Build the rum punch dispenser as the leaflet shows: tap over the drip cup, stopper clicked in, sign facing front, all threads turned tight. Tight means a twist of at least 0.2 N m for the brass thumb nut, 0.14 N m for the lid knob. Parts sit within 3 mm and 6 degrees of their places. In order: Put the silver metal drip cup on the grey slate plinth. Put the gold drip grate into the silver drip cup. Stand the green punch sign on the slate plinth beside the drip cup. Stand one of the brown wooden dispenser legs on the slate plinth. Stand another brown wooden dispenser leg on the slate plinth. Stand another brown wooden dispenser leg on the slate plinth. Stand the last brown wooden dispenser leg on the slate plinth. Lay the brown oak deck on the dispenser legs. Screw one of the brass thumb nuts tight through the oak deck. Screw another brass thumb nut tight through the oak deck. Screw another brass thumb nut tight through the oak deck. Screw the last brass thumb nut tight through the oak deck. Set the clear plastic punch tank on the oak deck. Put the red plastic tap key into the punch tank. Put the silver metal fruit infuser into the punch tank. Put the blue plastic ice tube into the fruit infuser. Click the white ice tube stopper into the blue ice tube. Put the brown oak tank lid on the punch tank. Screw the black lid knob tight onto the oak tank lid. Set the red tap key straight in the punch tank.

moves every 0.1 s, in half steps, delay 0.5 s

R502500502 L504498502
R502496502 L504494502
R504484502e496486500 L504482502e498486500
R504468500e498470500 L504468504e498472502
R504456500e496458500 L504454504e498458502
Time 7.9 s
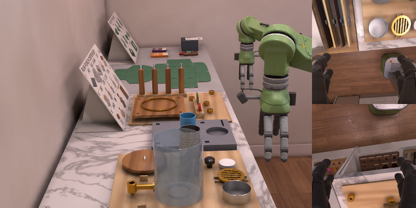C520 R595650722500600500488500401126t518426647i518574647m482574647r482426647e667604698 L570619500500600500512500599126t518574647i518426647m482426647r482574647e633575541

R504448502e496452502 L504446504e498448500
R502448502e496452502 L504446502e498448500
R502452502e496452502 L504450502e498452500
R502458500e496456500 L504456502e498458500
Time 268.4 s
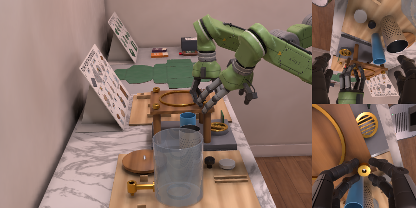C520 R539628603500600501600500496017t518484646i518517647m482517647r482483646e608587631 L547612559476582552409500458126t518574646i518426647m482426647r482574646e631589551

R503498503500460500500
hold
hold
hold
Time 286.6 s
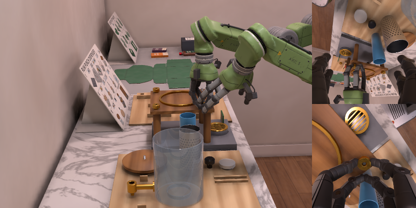C520 R537629600500600500575500434018t519484646i518518645m482504645r482495645e606583629 L548611559476582552409500458126t518574646i518426647m482426647r482574646e631589551

Rt500524488i500465481m500467477r500532478
Rt500509497i500487496m500487494r500512494
Rt500499500i500500501m500501500r500500501
Rt500499500i500501500r500499500
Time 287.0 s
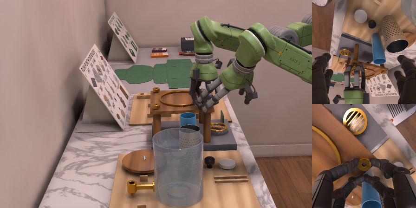C520 R536629600500600500573500431018t519484645i518518645m482504645r482495645e606583629 L548611559476582552409500458126t518574646i518426647m482426647r482574646e631589551

Rt500499499i500501499m500501499r500499499
Rt500499499i500501499m500501499r500498499
R504490500t500495500i500504500m500506500r500493500
R504480500t499487500i500512500m500518501r500481501
R505468502500504500500t499486500m500520501r500481501
R506462504500512500500t499493501i500507501r500485501
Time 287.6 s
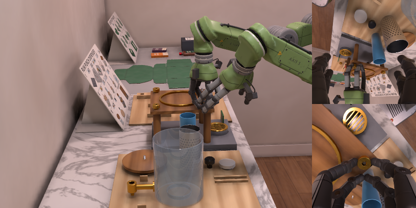C520 R536629600500600500572500431024t519481646i518521646m482507646r482493646e606582629 L547612559476582552409500458126t518574646i518426647m482426647r482574646e630589550

R507464508500532500500t500500501i500501500m500508500e498484501
R514474514500554500500t500504500i500497500m500504500e501494508
R526484529499574498500t500503500i500497500
R538492543499588498500
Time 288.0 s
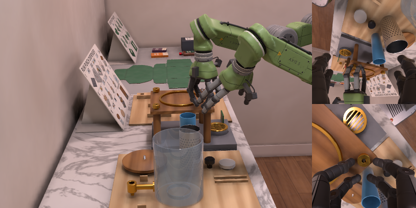C520 R536624599500600500571500429047t518468646i518531646m482523646r482476646e606581629 L547612559476582552409500458126t518574646i518426647m482426647r482574646e631589551

R550504558500596500500
R558514568500598500500
R564526578501600497500
R565532586501600497500
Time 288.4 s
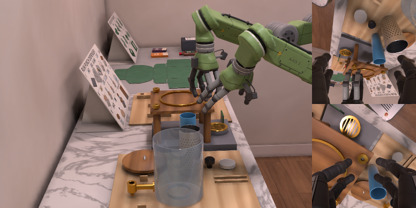C520 R538619602500600500542500409043t518471646i518530646m482529646r482472647e607579630 L547612559476582552409500458126t518574646i518426647m482426647r482574646e631588551

R563540592501600497500
R557542594499600498500
R552546596499600498500
R546546598501600497500
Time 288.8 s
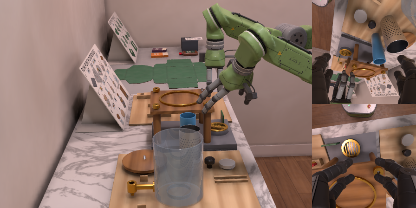C520 R550622616499600500471499404042t518471647i518529646m482529646r482472647e620583639 L548611559476582552409500458126t518574646i518426647m482426647r482574646e631588551

R537546597501600497500
R526544597501602497500e529524532
R513542596501602497500
R501540592502600499500
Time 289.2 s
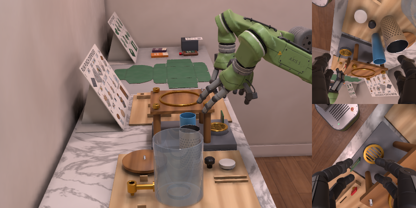C520 R562631635499600499414499449042t518471647i518529646m482529646r482472647e636589650 L547611559476582552409500458126t518574646i518426647m482426647r482574646e631588551

R486536587500598500500
R478534581500594500500
R469526570503584501500
R466520558503572501500
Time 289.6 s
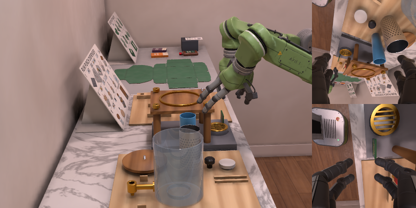C520 R567641656501600499403501522042t518471647i518529646m482529646r482472647e643593657 L548612559476582552409500458126t518574646i518426647m482426647r482574646e630589550

R466514545503558501500
R470510535501544502500
R479506523501530502500
R488502513501518502500
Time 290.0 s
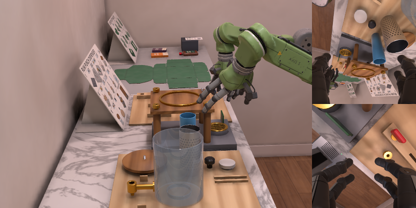C520 R562649675501600499445501583042t518471647i518529646m482529646r482472647e638592663 L547611559476582552409500458126t518574646i518426647m482426647r482574646e630589550

R495500504501508502500
hold
hold
hold
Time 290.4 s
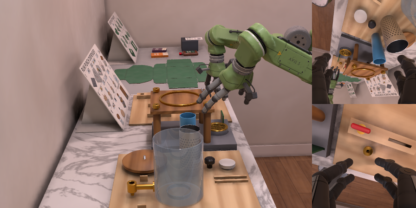C520 R556651681501600499471501596042t518471647i518529646m482529646r482472647e632590666 L547612559476582552409500458126t518574646i518426647m482426647r482574646e630589550

hold
hold
R500500500
hold
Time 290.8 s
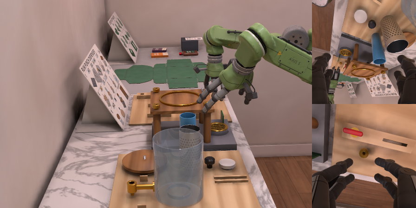C520 R555651682500600500474500597042t518471647i518529646m482529646r482472647e631590666 L547611559476582552409500458126t518574646i518426647m482426647r482574646e630589550

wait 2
R502506499e497494499
R502518499
R502534499
R502546499
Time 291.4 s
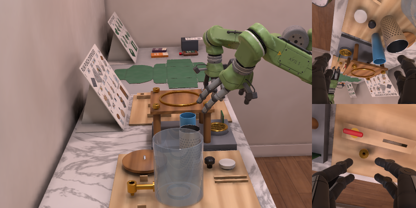C520 R555651682500600500474500597042t518471647i518529646m482529646r482472647e631590666 L547611559476582552409500458126t518574646i518426647m482426647r482574646e630589550

R500544500503500501500
R503538501
R502526499
R503516501
R502506499
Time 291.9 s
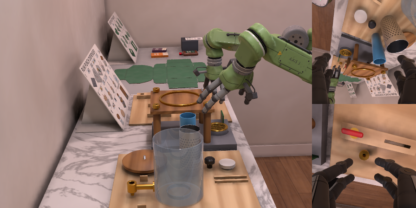C520 R555657682500600500474500597042t518471647i518529646m482529646r482472647e630592666 L548612559476582552409500458126t518574646i518426647m482426647r482574646e631589551

hold
hold
hold
Rt500506500i500495500m500495500r500506500
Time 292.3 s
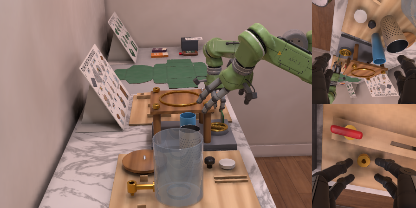C520 R555665682500600501474499597042t518471647i518529646m482529646r482472647e630594666 L547611559476582552409500458126t518574646i518426647m482426647r482574646e631588551

Rt500511500i500489500m500489500r500511500
Rt500512500i500489500m500488500r500512500
Rt500501500i500498500m500498500r500502500
Rt500506498i500491497m500491497r500510497
Rt500514494i500479492m500481492r500520491
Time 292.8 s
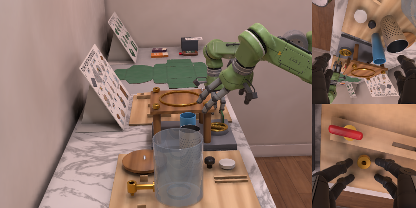C520 R555665682500600501474499597040t518472647i518528646m482528646r482472647e630594666 L547611559476582552409500458126t518574646i518426647m482426647r482574646e631588551

Rt500524490i500468485m500469485r500531484
Rt500523490m500476488r500524487
R503496501i500469485m500482491r500517491
R503490501
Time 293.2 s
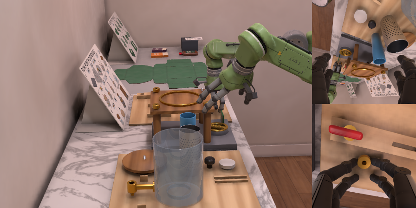C520 R555665682500600501474499597024t518481646i518520646m482519646r482482646e630594666 L547611559476582552409500458126t518574646i518426647m482426647r482574646e631588551

R503482501
R502474499i500470485m500483491
R504468499
R502464499t500521491i500471487m500485492r500516492
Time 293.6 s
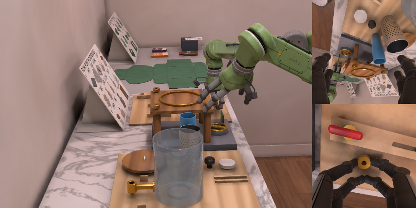C520 R555665682500600501474499597019t518483646i518518645m482506641r482495641e630594666 L547611559476582552409500458126t518574646i518426647m482426647r482574646e631588551

R503468501
R503476501
R503488501t500519491i500472487m500486493r500514493
Rt500518492i500473488m500487494r500513494
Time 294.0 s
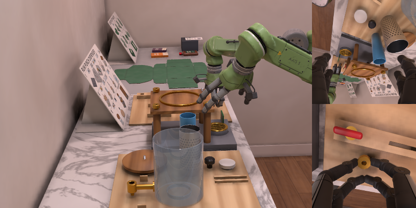C520 R555660682500600501474499597019t518483646i518518645m482506642r482495641e631592666 L547611559476582552409500458126t518574646i518426647m482426647r482574646e631588551

R502498499i500474489m500488494r500512494
Rt500517492i500475489m500489494r500511494
Rt500516493i500476490m500489495
R502496499500496500500m500490495r500510495
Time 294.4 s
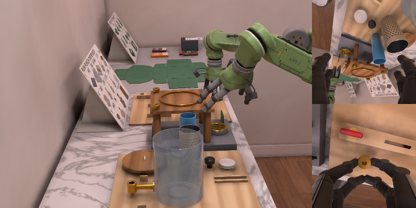C520 R555655682500600501474499597019t518484646i518519646m482506642r482495642e631590666 L547611559476582552409500458126t518574646i518426647m482426647r482574646e631588551

R501490497498488501500
R501482491498472501500
R499474487500454500500i500477490
R497466482500434500500
R497458475500416500500r500509495
R497454471500402500500
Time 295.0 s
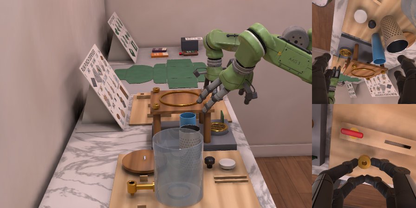C520 R555655681500600501472499596019t518484646i518519646m482506642r482495642e631590666 L547611559476582552409500458126t518574646i518426647m482426647r482574646e631588551

R497454469500396500500
R496454472500394500500e488500492 Le497498499
R496456472500394500500
R496460472500394500500
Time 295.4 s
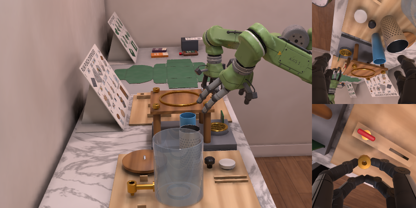C520 R554647677500600500430500572019t518484646i518519646m482506642r482495642e630589665 L547611559476582552409500458126t518574646i518426647m482426647r482574646e631588551

R495462470500392500500
R495464470500392500500
R495466470500394500500
R497468469500394500500
